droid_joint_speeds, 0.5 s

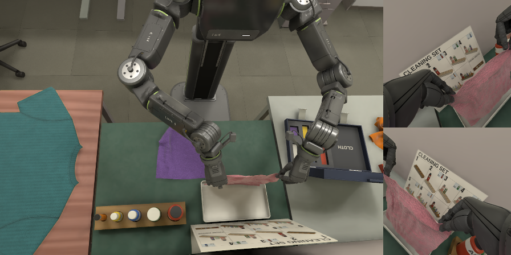R joints 75 32 -74 83 58 -59 49, 650 -81 1029, 1 24 -97, 99 15 5, 0, tips 13 33 106, 22 40 105, 3 44 107, -8 36 47, -18 35 42. L joints 64 33 -55 83 56 -65 34, 652 127 1031, 1 -24 -97, -98 18 -5, 0, tips 13 -36 105, 22 -41 105, 3 -38 106, -9 -36 47, -18 -35 43. Torso joints 771. Base. Camera 766 -261 1814, -36 11 -93, 6 99 9

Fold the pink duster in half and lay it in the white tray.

[-0.01, -0.25, 0.02, -0.57, 0.11, 0.17, -0.34, 0.99, 0.000, 0.000, 0.000, 0.000, 0.000, 0.000, 0.000, 0.000, 0.000, 0.000, 0.000, 0.000, 0.000, 0.000, 0.000, 0.09, -0.25, -0.01, -0.58, 0.05, 0.17, -0.32, 1.00, 0.000, 0.000, 0.000, 0.000, 0.000, 0.000, 0.000, 0.000, 0.000, 0.000, 0.000, 0.000, 0.000, 0.000, 0.000, 0.000, 0.000, 0.000, 0.000]
